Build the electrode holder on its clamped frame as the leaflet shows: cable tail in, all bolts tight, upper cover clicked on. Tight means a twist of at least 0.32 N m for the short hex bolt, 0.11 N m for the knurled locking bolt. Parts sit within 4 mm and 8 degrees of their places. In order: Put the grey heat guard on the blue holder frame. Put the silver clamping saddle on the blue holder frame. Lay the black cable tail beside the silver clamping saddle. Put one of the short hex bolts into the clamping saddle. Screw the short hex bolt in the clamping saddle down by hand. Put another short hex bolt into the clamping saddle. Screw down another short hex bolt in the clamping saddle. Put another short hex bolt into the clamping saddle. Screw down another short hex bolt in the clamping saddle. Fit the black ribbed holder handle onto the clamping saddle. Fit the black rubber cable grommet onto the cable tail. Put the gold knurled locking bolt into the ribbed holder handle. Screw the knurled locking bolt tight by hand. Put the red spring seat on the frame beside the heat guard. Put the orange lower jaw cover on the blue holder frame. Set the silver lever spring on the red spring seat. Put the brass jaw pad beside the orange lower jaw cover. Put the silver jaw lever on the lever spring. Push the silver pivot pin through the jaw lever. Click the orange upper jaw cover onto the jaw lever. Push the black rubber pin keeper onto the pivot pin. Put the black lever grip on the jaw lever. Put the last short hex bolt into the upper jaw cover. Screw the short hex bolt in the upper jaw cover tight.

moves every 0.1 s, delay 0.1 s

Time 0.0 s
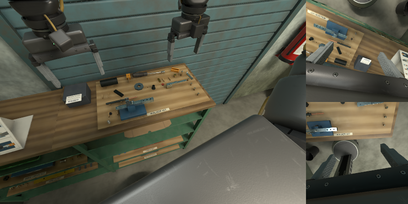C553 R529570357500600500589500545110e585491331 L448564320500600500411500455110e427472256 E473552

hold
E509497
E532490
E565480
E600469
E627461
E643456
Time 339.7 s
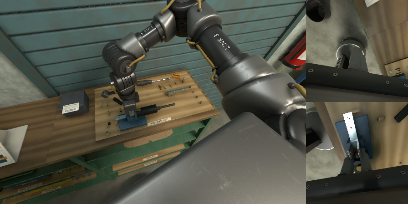C552 R474629334500600500471500596015e524532356 L375605270500600500537500593000e352519215 E470552

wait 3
R500500500500500500510
R501500499500500500507
hold
R500500500
hold
hold
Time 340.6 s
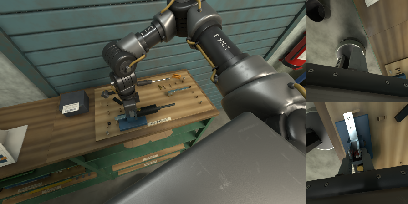C552 R474629334500600500471500596022e524532356 L375605270500600500537500593000e352519215 E470552

hold
R501489500
R501477500
R500470500
R500471500
R502477502500498499500
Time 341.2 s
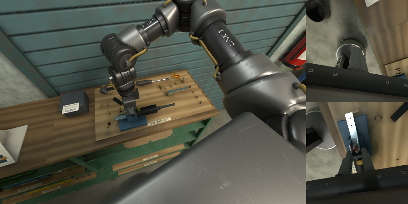C552 R474622333500600500471500596022e525527355 L375605270500600500537500593000e352519215 E470552

R506485506500494499500
R515495518500484500500
R526502531500474500519e531497507
R535507541500466500500e541500509
R539508545500463500500e543501508
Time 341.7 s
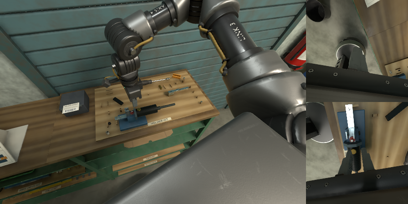C552 R480616340500600500453500588022e534522356 L375605270500600500537500593000e353519215 E470552

R541508547500461500500e545504507
R540507547500459500500e541502504
R540507546500460500500
R539507546501460500500
R540508546501460500500e533511502
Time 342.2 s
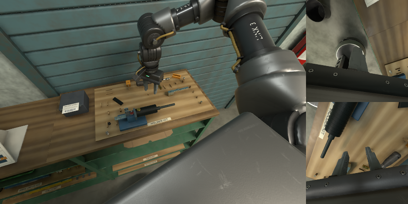C552 R499620363500600499408500540041e554523358 L375605269500600500537500593000e352519215 E470552

R540508547501459500500e531512501
R541508547500460500500e528516501
R540507547501460500500e521515501
R539507546501460500500e517515501
R539508546501460500500e510511501
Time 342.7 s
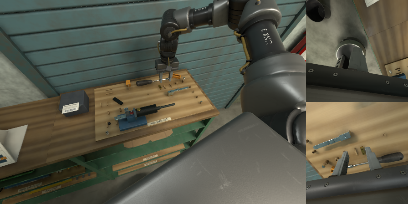C552 R519624386500600499404500472041e569530359 L375604269500600500537500593000e352519215 E470552

R540508547500459500500e505514502
R539507547501459500500e500514503
R538508546501460500500e494516504
R536509542501463500500e485519506
R526513530500473499500e486519505
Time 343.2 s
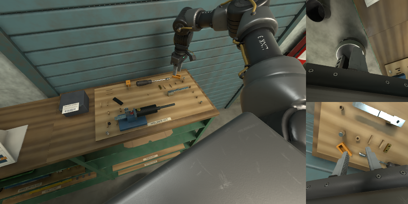C552 R539628409500600500443499418041e571536360 L375605270500600500537500593000e352519215 E470552

R514515517501485499500e490519504
R504511506501494500500e496512502
R500504502e499504500
hold
hold
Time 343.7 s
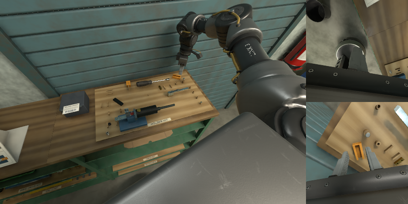C552 R547634418500600500466500406041e566544362 L375605270500600500537500593000e352520215 E470552

hold
hold
hold
R500501500
hold
hold
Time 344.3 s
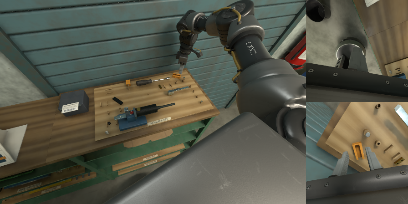C552 R546632417500600500466500406041e566543362 L375604270500600500537500593000e352519215 E470552

hold
R499510499
R499521499500499499500
R500528499e496522503
R501527501
R501522500
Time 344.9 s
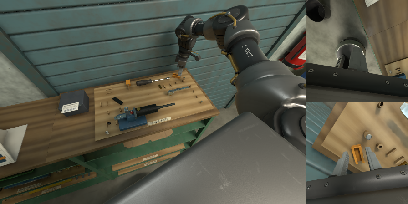C552 R546639417501600500467500406041e565548362 L375604270500600500537500593000e352519215 E470552

R500516500
hold
R500502499
hold
R500500500500500500460
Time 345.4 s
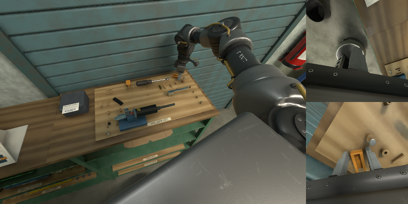C552 R546647417501600500467500406041e564553363 L375605270500600500537500593000e352519215 E470552

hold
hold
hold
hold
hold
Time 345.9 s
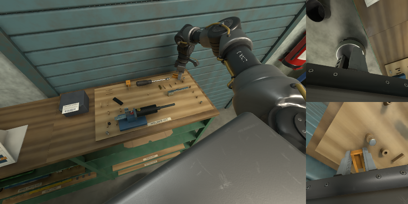C552 R546647417501600500467500406027e564553362 L375605270500600500537500593000e352519215 E470552

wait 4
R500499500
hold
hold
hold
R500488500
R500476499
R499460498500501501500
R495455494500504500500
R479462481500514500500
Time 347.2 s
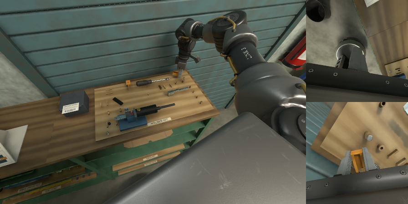C552 R546638417500600500467500406027e566548362 L375605269500600500537500593000e352519215 E470552

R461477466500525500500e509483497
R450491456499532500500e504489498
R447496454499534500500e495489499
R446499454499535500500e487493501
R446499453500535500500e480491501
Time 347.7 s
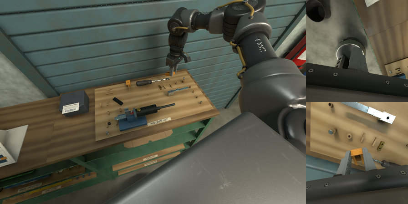C552 R526627399501600500428501431027e568538361 L375605270500600500537500593000e352519215 E470552

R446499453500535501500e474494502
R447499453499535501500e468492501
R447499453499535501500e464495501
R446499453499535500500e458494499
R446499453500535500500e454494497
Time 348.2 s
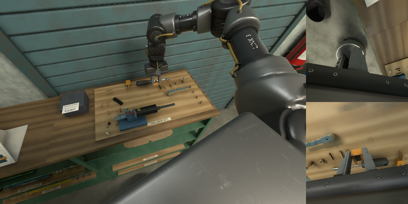C552 R499626376500600500401500484027e551535361 L375605270500600500537500593000e352519215 E470552

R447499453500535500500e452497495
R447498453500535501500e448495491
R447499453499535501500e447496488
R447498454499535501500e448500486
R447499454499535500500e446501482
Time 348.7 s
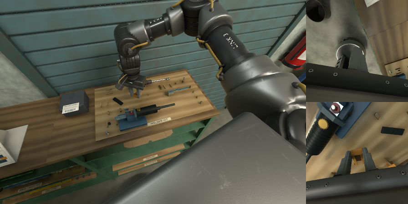C552 R472626353500600500409500542027e526533357 L375605270500600500537500593000e352519215 E470552

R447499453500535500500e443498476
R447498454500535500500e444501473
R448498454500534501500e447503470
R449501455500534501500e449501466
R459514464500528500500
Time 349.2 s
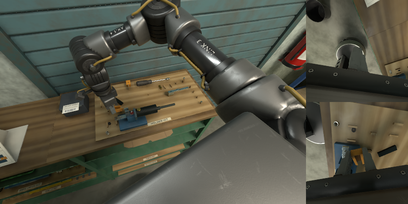C552 R448625333500600500444500583027e504533347 L375605270500600500537500593000e352519215 E470552

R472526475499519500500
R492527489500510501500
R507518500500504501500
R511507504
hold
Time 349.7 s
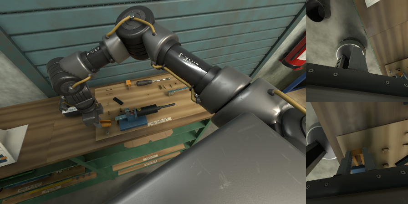C552 R438634322500600500471500596027e492541340 L375605270500600500537500593000e353519215 E470552

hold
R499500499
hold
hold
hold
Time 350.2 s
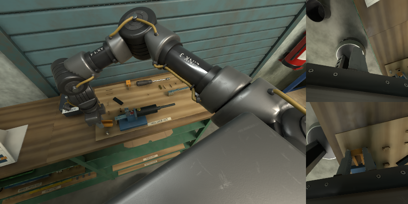C552 R439635322500600500471500596027e492541340 L375605270500600500537500593000e353519215 E470552

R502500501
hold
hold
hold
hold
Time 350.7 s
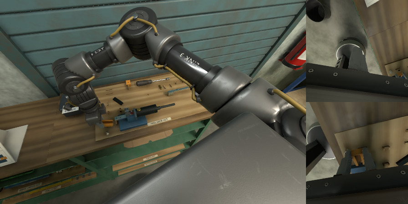C552 R439635323500600500471500596027e493541340 L375605270500600500537500593000e352519215 E470552

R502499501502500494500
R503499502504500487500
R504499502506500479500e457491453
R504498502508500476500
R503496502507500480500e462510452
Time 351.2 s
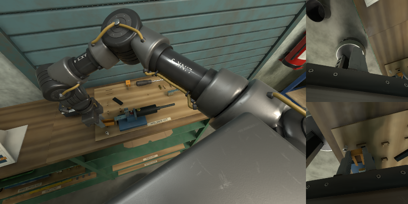C552 R440635323520598505471501596027e484540331 L375605269500600500537500593000e352519215 E470552

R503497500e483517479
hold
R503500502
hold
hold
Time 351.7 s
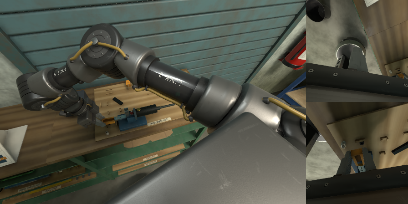C552 R441634324532594509471501596027e474543319 L375604269500600500537500593000e352519215 E470552

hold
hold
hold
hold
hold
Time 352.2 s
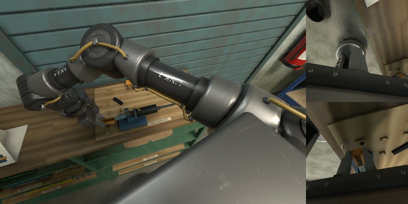C552 R441634324532594509471501596027e474543320 L375604269500600500537500593000e352519215 E470552

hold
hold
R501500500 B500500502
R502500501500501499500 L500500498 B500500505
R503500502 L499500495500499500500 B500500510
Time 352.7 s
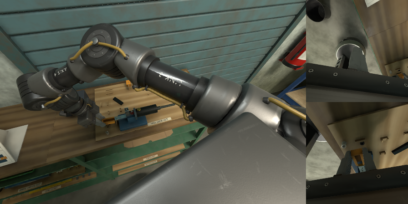C552 R441634324532594509471501596027e475543320 L375605269500600500537500593000e352519215 E470552

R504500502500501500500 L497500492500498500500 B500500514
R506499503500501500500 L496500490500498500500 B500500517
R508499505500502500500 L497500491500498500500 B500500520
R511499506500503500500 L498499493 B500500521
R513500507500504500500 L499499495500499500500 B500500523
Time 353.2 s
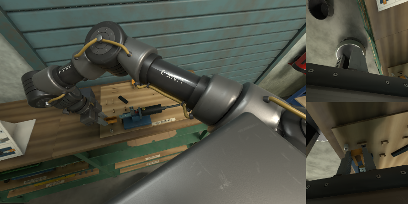C552 R444634326533594508474501597027e477543322 L374605266500600500534500594000e352520213 E470552

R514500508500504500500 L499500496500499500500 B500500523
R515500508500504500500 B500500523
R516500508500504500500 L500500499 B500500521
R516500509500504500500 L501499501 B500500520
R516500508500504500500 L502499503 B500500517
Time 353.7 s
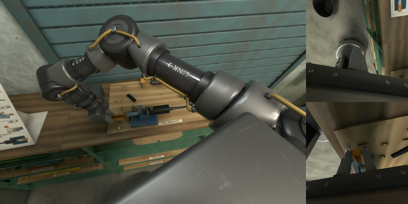C552 R452634330533594506481500598027e483542331 L373605264500600500533500594000e351521210 E470552

R515500507500504500500 L502500505500501500500 B500500514
R513500506500504500500 L502500506 B500500510
R511500505500503500500 L503500507500502500500 B500500507
R509500504500502500500 L503500508500502500500
R508500503500502500500 L503500508500502500500
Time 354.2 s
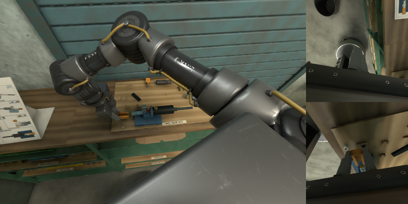C552 R458634332533594504487500599027e488542336 L374605267500600500535500594000e352520212 E470552

R506499503 L503499507
R504499502 L502499505500501500500
hold
R501500500 L500500501
hold
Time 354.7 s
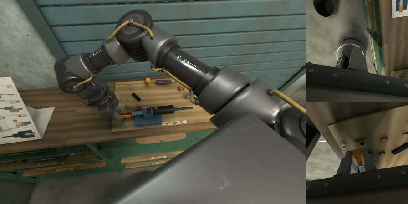C552 R460634333533594504488500599027e490542338 L375604270500600500537500593000e352520215 E470552

hold
R501500500500500495500
R501500501500500492500
R500499500500500493500
hold
hold
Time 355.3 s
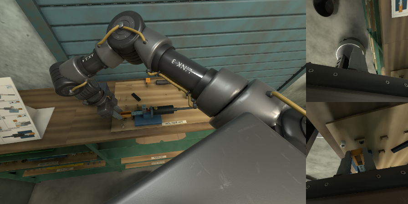C552 R460634334540591503488501599027e486542334 L375604270500600500537500593000e352519215 E470552

hold
hold
hold
hold
hold
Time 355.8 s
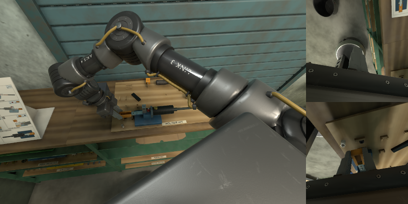C552 R460634334541591503488502599027e485541333 L375604270500600500537500593000e352520215 E470552

R500500500
hold
hold
hold
Re500496499
R501500500
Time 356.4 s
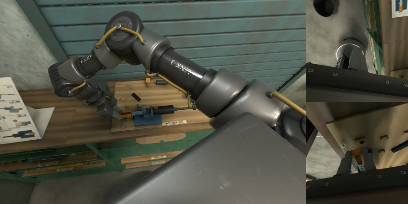C552 R460634334541591503488502599027e485541333 L375604270500600500537500593000e352520215 E470552

R503500500e501491499
R504499500e502493501
R505499501e502493501
R505500500e503495502
R504500500e502493500
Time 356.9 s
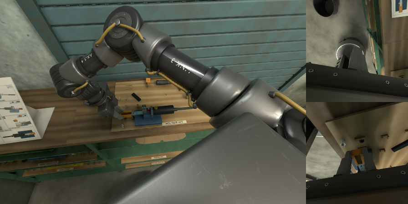C552 R461634334541591504488501599027e486539333 L375605270500600500537500593000e352520215 E470552

R503500500
hold
hold
R500500500
R501500500
R510500501e507495506
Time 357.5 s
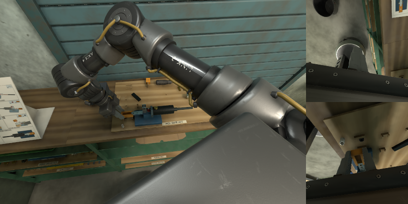C552 R463634334541591503488502599027e486537333 L375604270500600500537500593000e352519215 E470552

R520500502e514488511
R525500503e518487514
R524500503
R516500502
hold
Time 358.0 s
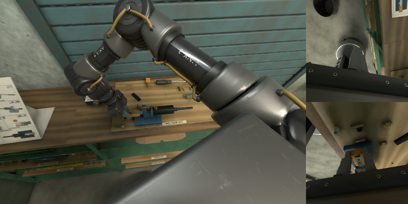C552 R472634335541591504488501599027e491533338 L375604270500600500537500593000e352520215 E470552

hold
hold
hold
hold
R501500500
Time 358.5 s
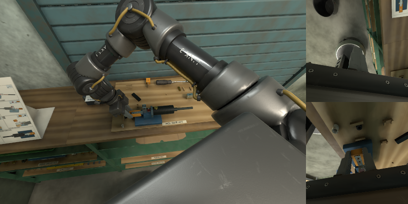C552 R473634335541591504488501599027e493533339 L375604270500600500537500593000e352520215 E470552

R502500501
R504500501
R504500501
R505500500
hold
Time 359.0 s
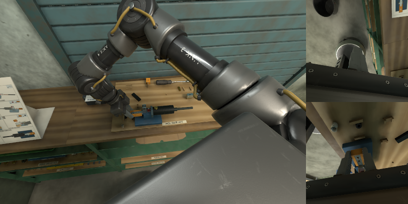C552 R474634335541591503488502599027e494533339 L375604270500600500537500593000e352520215 E470552

R502500500
hold
hold
R501500500501500500510
R501500500501500500506
hold
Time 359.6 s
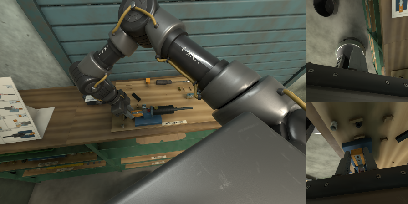C552 R474634335541591504488501599037e494533340 L375604270500600500537500593000e352519215 E470552

hold
hold
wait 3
R496490500
R492478499e497480491
R491463499e498465486
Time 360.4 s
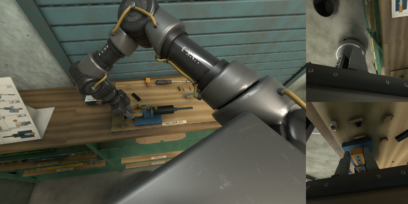C552 R474633335541591504488501599033e494532339 L375604270500600500537500593000e352519215 E470552

R494454499e503460486
R497445499e508456486
R500445500e510453481
R501454501e508460482
R501469500e506474487
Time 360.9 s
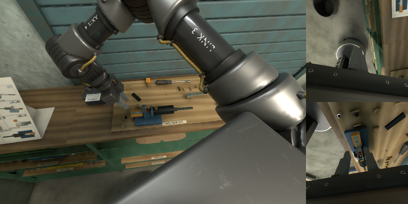C552 R471610335540591504488500599033e496512332 L375605270500600500537500593000e352520215 E470552

R499483499
hold
hold
hold
R501500500
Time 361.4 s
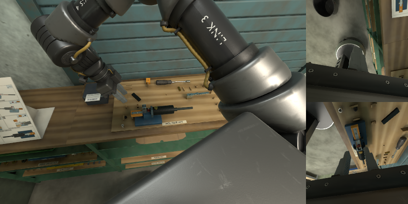C552 R471601335541591504488501599033e497505328 L375605270500600500537500593000e352520215 E470552

hold
hold
R501500501
hold
hold
hold
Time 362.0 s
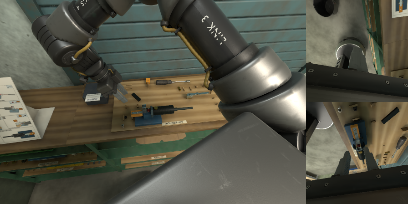C552 R471601335541591504488501599033e497505328 L375605270500600500537500593000e352520215 E470552

B500500499
B500500489
B500500472
L501500502 B500500454
R503501502 B500500446
B500500449
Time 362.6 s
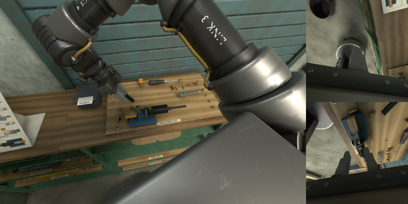C552 R472601335541591504488501599033e498505329 L375605270500600500537500593000e352520216 E470552

B500500463
R499499498 B500500484
R497498497500500500500 L498500496
hold
hold
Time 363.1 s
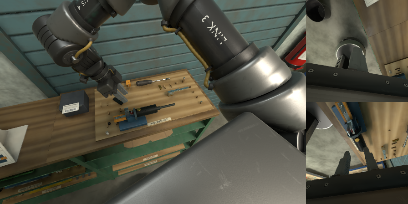C552 R472601335541591504488501599033e498505329 L375605270500600500537500593000e353520216 E470552

R501501501
hold
hold
hold
hold
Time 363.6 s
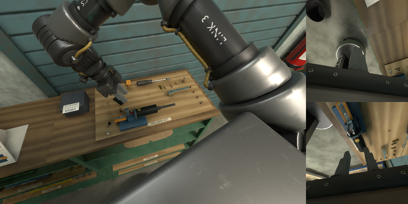C552 R471602335541591504488501599033e497505329 L375604270500600500537500593000e352520215 E470552

hold
R500501500
R495506496499499503500
R488513490499498506500
R479523484498496510500
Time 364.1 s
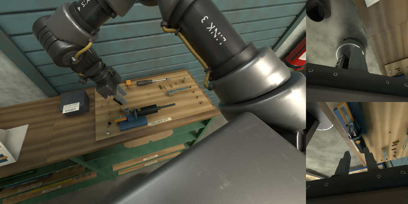C552 R470603334538592504487501599033e497506329 L375604270500600500537500593000e352520215 E470552

R471532479498495513494
R465538474497494516500
R463540472497493517500
R465538473497493517500e493527508
R468534475497494515500e492524505
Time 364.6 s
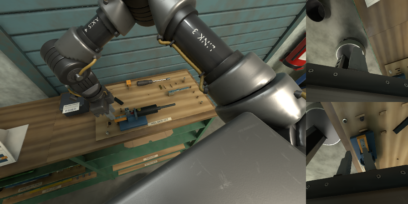C552 R455620322516599502477501597027e496516334 L375604270500600500537500593000e352520215 E470552

R475525481497496512500
R483518487498497509500
R492509494
hold
hold
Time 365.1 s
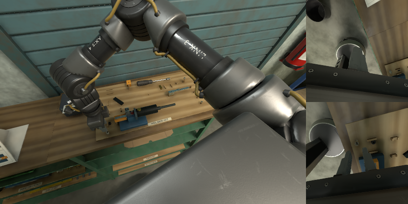C552 R445630315500600500472500596027e493526336 L375605270500600500537500593000e352520215 E470552

R500500500
hold
R500506500
R500515500
R500525500
R500529500
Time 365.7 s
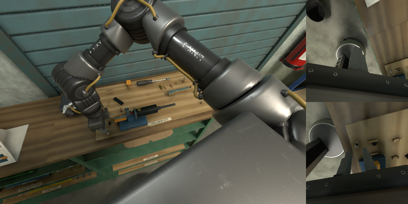C552 R445634315500600500472500596027e492528336 L375605270500600500537500593000e352520215 E470552

R500526500
R500519500500499501500
R500511500
hold
hold
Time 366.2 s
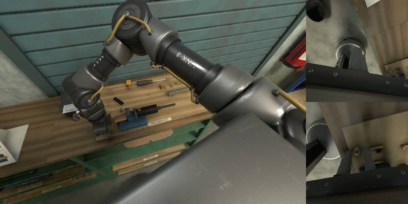C552 R445643315500600500471500596027e490537337 L375605270500600500537500593000e352520215 E470552

hold
R500500500500500500473
hold
hold
hold
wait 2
